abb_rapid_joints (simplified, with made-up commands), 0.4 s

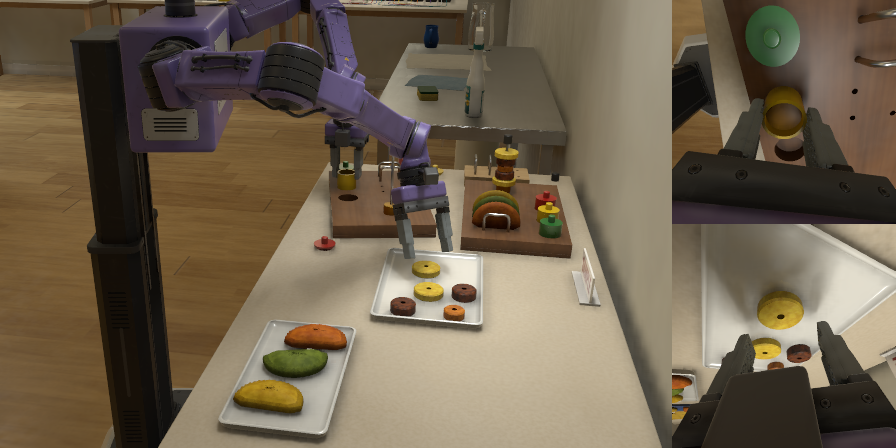R joints 105 44 51 99 -80 -87 -29, 539 -308 57, 16 -39 -91, 92 38 0, 70. L joints 115 30 50 119 -65 -69 -8, 399 108 68, 1 4 -100, 95 -30 0, 44. Torso joints 811. Base. Camera 339 -1600 649, 2 92 -39, 100 -2 1
T_ROB_R: MoveAbsJ [105.3,43.7,50.7,98.8,-79.7,-87.5,-28.5], v10, fine, tool0;
T_ROB_R: g_MoveTo 70.3;
T_ROB_L: MoveAbsJ [114.6,29.9,49.7,119.4,-65.3,-68.7,-8.2], v10, fine, tool0;
T_ROB_L: g_MoveTo 43.9;
Set_torso [811.1];
Set_base [0.0,0.0,0.0];

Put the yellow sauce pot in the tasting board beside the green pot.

T_ROB_R: MoveAbsJ [105.1,43.6,50.7,98.7,-79.9,-87.3,-28.5], v10, fine, tool0;
T_ROB_L: MoveAbsJ [112.4,29.8,49.7,118.6,-67.6,-68.2,-7.7], v30, fine, tool0;
T_ROB_L: g_MoveTo 41.0;
Set_torso [812.3];
Set_base [0.2,0.0,0.0];
